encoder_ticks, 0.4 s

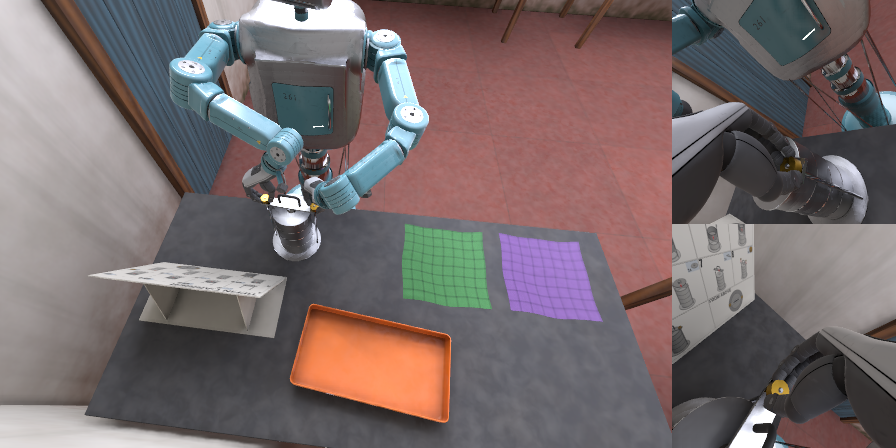R joints 108 2 -109 76 97 -106 162, 486 -64 233, 1 10 -99, -4 -99 -10, 17, tips 16 30 124, 21 61 124, 4 63 125. L joints 91 19 -83 58 124 -96 -101, 494 87 233, -1 -11 -99, 78 63 -7, 17, tips 15 -31 123, 21 -62 125, 4 -64 125. Torso joints 340. Base. Camera 988 185 965, -51 -4 -86, -10 99 2
3280,2072,813,2911,3155,844,3891,17,16,30,124,21,61,124,4,63,125,3079,2264,1101,2703,3463,953,897,17,15,-31,123,21,-62,125,4,-64,125,340,0,0,2048

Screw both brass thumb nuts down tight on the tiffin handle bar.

3339,2093,793,2988,3143,888,3811,23,16,27,124,21,65,124,4,67,125,3090,2321,1116,2790,3472,1030,1042,24,15,-27,123,21,-67,125,3,-68,125,340,0,0,2048
